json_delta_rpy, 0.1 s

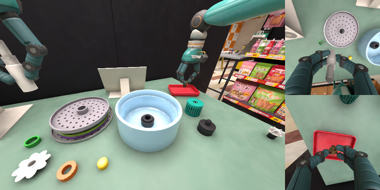R 599 -319 73, 1 0 -100, 0 100 0, 18, tips 0 -17 146, 12 17 147, -12 18 147. L 415 180 193, 1 0 -100, 1 -100 0, 11, tips 0 14 144, 12 -13 146, -12 -14 146. Base. Head -11 30. Camera 195 -17 249, 85 -16 -50, -19 -98 0

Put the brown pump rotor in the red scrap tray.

{"right": {"position": {"x": 0.7, "y": 0.3, "z": -6.2}, "grip": 0.02}, "left": {"grip": 0.00}}
